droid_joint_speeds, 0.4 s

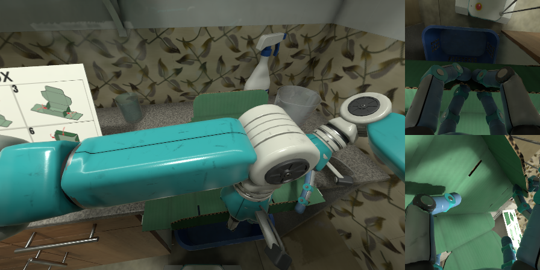R joints 10 12 -4 85 58 -100 -84, 354 -173 48, -20 69 -70, -1 71 70, 87, tips 0 -28 123, 91 0 113, 0 73 123, -78 0 121. L joints 38 -5 -70 81 33 -94 48, 269 -74 42, 0 0 -100, -83 55 0, 0, tips 0 8 120, 11 0 119, 0 -5 122, -6 0 122. Torso joints 646. Base. Head 0 45. Camera 157 0 382, 71 0 -71, 0 -100 0

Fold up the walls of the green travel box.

[-0.16, -0.02, -0.01, 0.06, -0.04, 0.23, -0.18, 0.31, 0.000, 0.000, 0.000, 0.000, 0.000, 0.000, 0.000, 0.000, 0.000, 0.021, 0.000, 0.007, 0.00, 0.00, 0.00, 0.00, 0.00, 0.00, 0.00, 1.00, 0.000, 0.000, 0.000, 0.000, 0.000, 0.000, 0.000, 0.000, 0.000, 0.000, 0.000, 0.000, 0.000, 0.000, 0.000, 0.000, 0.00, 0.00]
